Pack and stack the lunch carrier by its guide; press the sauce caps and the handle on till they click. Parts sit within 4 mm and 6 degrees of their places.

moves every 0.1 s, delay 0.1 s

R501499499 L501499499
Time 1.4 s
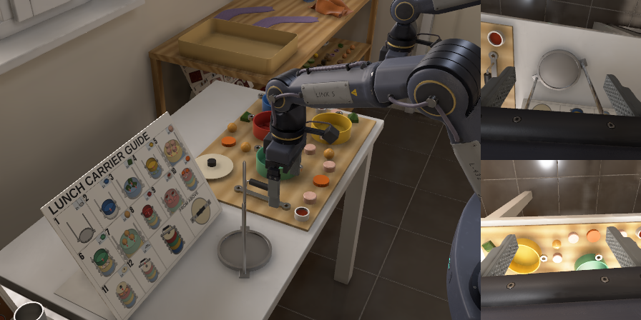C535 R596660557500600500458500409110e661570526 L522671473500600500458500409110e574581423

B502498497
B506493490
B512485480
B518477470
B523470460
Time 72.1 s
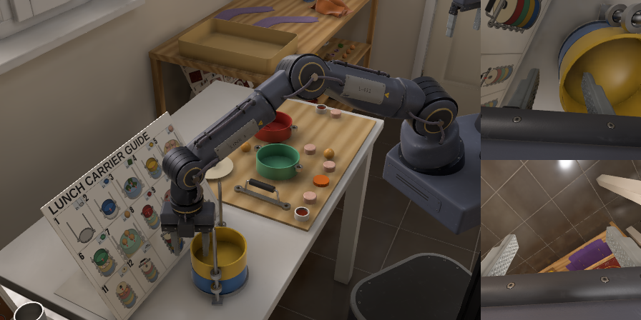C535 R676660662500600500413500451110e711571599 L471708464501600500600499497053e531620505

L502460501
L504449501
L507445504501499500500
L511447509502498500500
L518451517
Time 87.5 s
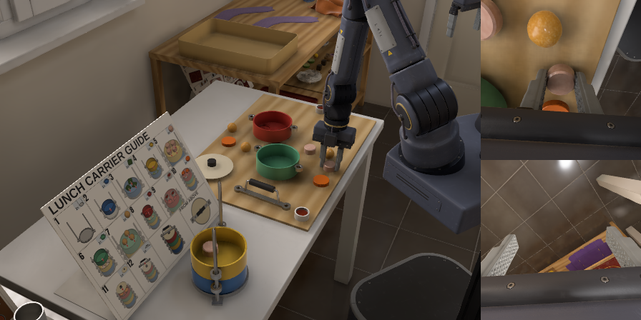C535 R677660662500600500413500451110e712571599 L562722564495599488591500458034e572586569

L493462490500501500500
L488456482
L482458475500502500500
L477462469500503500500
L473467465499503500500
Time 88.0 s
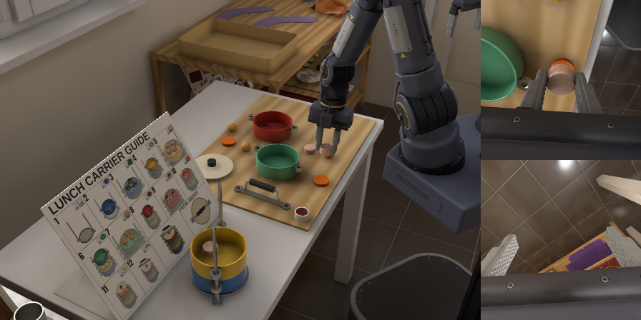C535 R677660662500600500413500451110e712571599 L556701556495599490590500456034e577572540

L471471463499503500500
L470474461499503500500
L470477460499503500500
L469478459499503501500
L468479458499503501500
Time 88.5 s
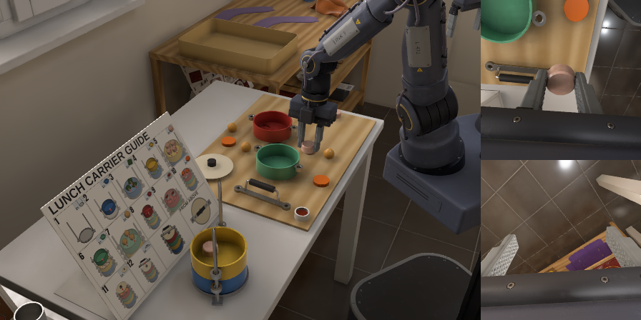C535 R677660662500600500413500451110e711571599 L540686536495599490587500451034e583571508

L467480458499503500500
L468482459499503500500
L468483458499503501500
L468485457499503501500
L469486458500503500500
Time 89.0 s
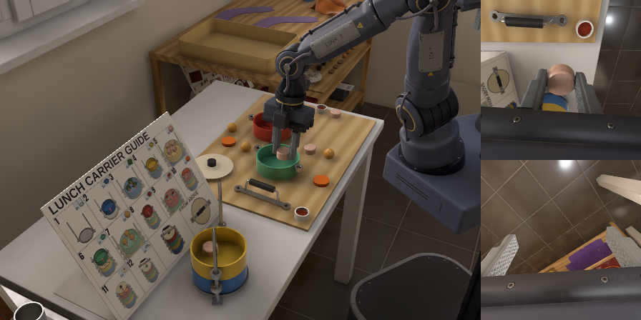C535 R677660662500600500413500451110e711571599 L523677513494599490584500446034e587572501

L468487459500503500500
L468487459499503500500e469501556
L467486457499504501500
L468489457500504501500
L467490456500504501500
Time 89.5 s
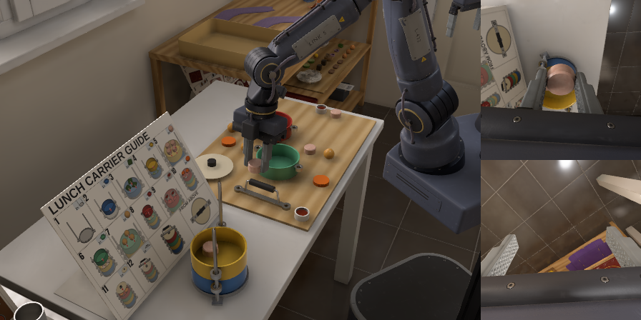C535 R676660662500600500413500451110e711570599 L505669490493599490581499441034e574572522

L468492457500503500500
L468492457500503500500
L468493457
L469494457499502501500
L475499465
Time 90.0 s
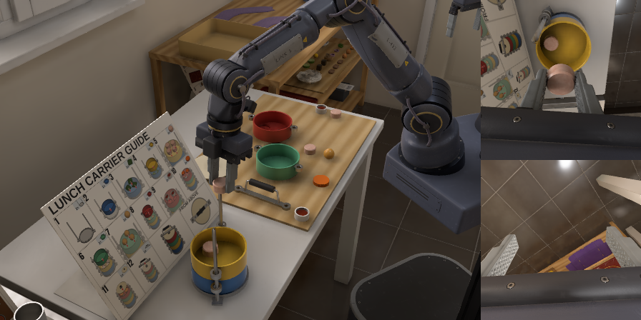C535 R676660662500600500413500451110e711570599 L487666467494599491578499437034e551587523

L483502476
L492501487
hold
L502498499
hold
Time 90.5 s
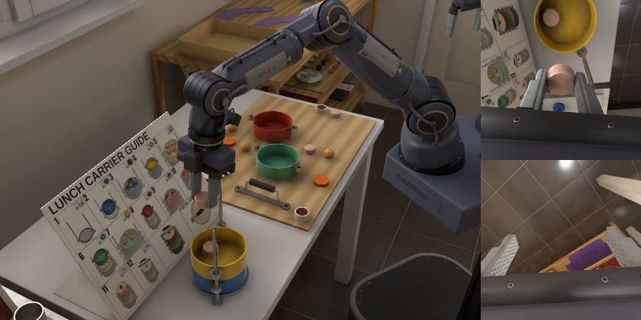C535 R676660662500600500413500451110e711570599 L481666458493599490577499436034e543597516

hold
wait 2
L503499499
hold
hold
L501498500
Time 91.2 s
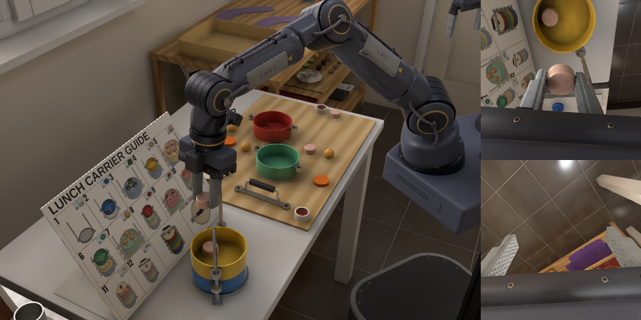C535 R676660662500600500413500451110e711570599 L481666458493599490577499437034e543596516

hold
L501506500
L501520500501500500500
L501533500
L501540500
L501544500
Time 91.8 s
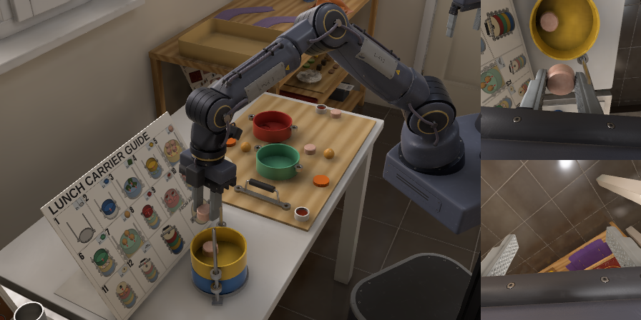C535 R676660662500600500413500451110e711570599 L481677458493599491577500436034e541599516

L501545500
L501544500e487520501
L501543500
L501538500
L501532499
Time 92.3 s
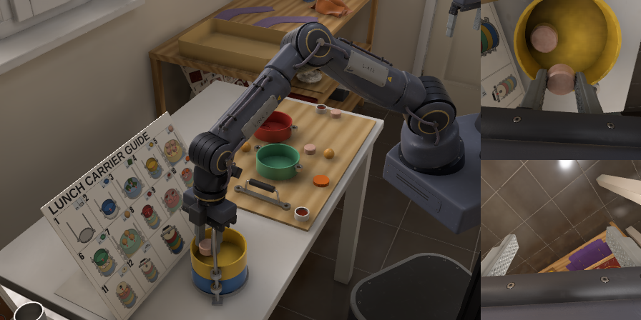C535 R676660662500600500413500451110e711570599 L481701458493599491577500437034e534609515

L502523499
L501515500
L501508501
hold
hold
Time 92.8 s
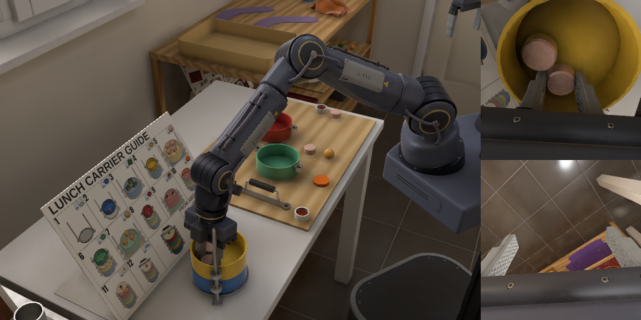C535 R676660662500600500413500451110e711570599 L481711458493599491577500437034e532615514

L502500499500500500518
hold
hold
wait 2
L501498500
L501496500
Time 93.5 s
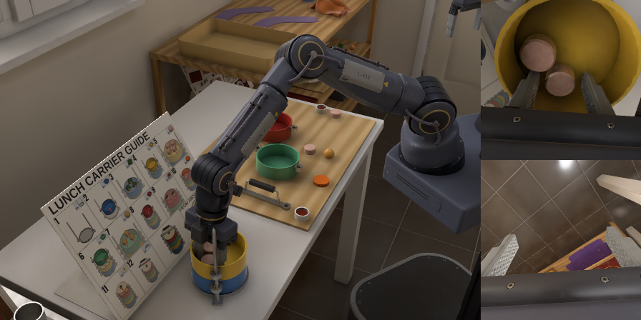C535 R676660662500600500413500451110e711570599 L481712458493599491577500437052e532615514

L501486500
L501474500
L501460500
L501450500
L502446501
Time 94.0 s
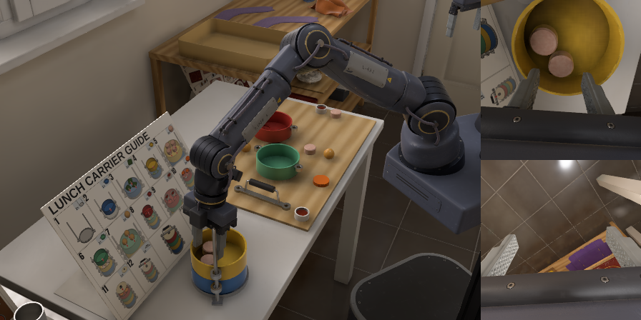C535 R676660662500600500413500451110e711570599 L481698458493599491577500436052e534609515

L504447504
L509450512501500499500e517475511
L514454523502500499500
L520464534502500498500
L525475541502500497500
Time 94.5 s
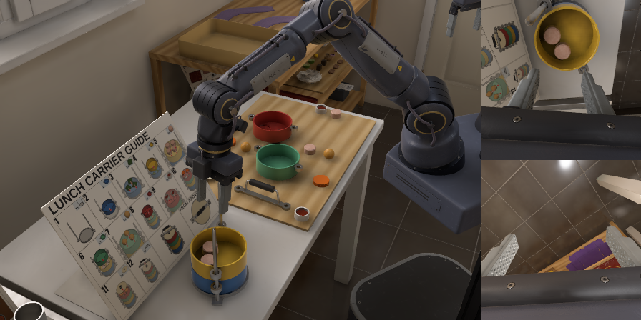C535 R676660662500600500413500451110e711570599 L485672466493599492577500436052e544595520

L526487545503500497500
L527496547503500498500
L528502549503500498500
L528506549503500497500
L527509546503500497500
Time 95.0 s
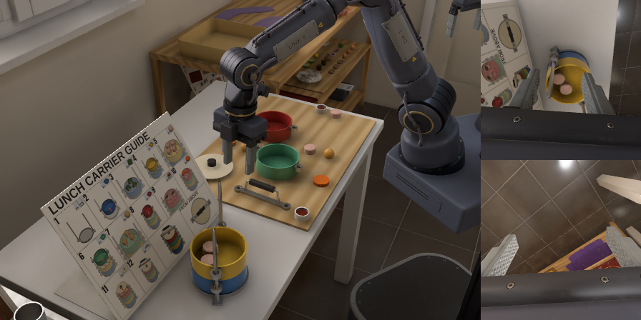C535 R677660662500600500413500451110e711570599 L499668491497600497577500436052e562578526

L527512547503500497500
L527514547503500498500
L527515546503500498500
L527516546503500497500
L526517546503500497500
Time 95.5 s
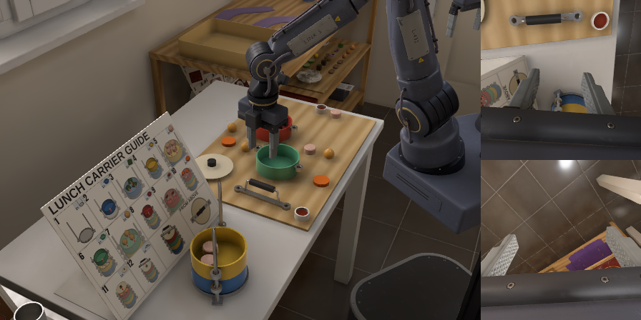C535 R677660662500600500413500451110e711570599 L513675517502600501577500437052e575572523

L525518544503500498500
L526520544503501498500
L526520543503501498500e498501518
L526521544503500498500e497502524
L524522543504500498500e495504525
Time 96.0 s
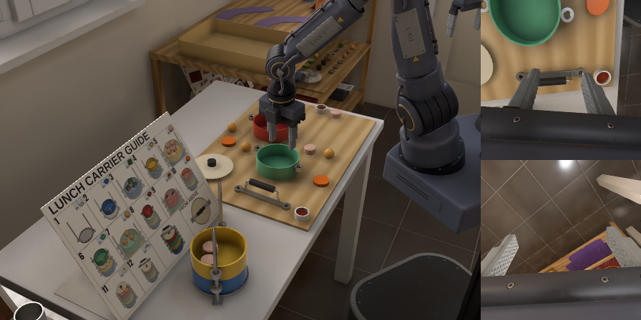C535 R677660662500600500413500451110e711570599 L526686542506600506577499436052e576571527

L525523543504500498500e493506526
L524523541503500498500e493507527
L524523541503500497500
L524525541503500497500
L523526541503500498500
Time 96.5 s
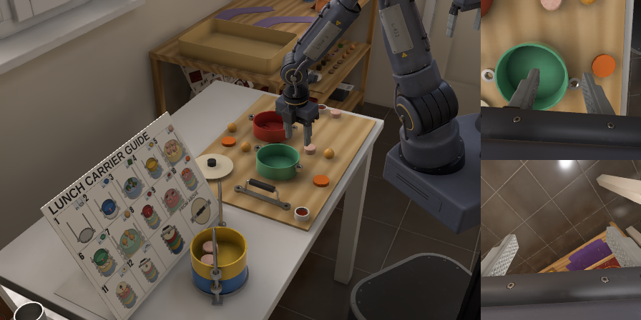C535 R677660662500600500413500451110e712570599 L539700565511599511577499436052e573575543

L523527541503500499500
L521526539
L517522531
L513517522501500499500
L507509511
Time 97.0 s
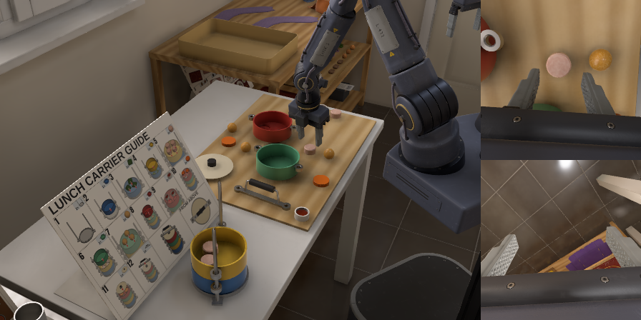C535 R677660662500600500413500451110e712570599 L550714585512598514577499436052e569583560

L502502503501500500500
hold
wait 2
L500499499
L499499499
L498499499
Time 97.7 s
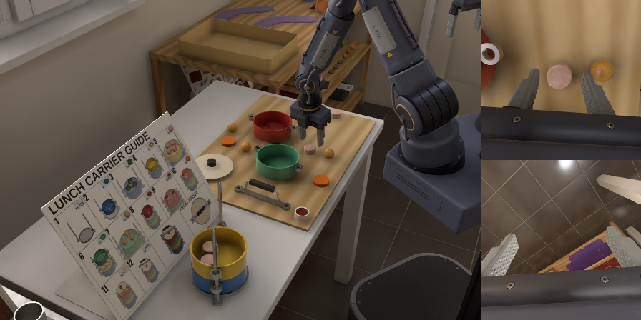C535 R677660662500600500413500451110e712570599 L551715587513598514577499436052e568585562

hold
hold
hold
L500509499
L500518499
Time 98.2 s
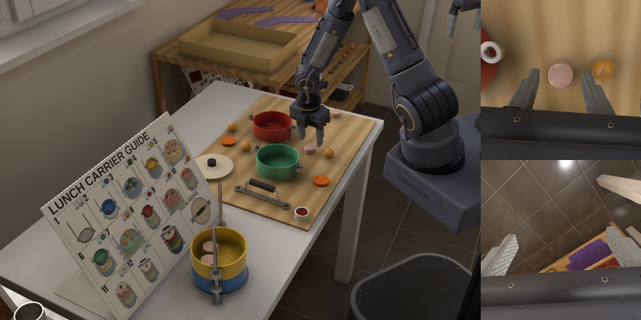C535 R677660662500600500413500451110e712570599 L551715587513598515577500436052e568585562

L501519499
L501513499
L501506499
hold
hold
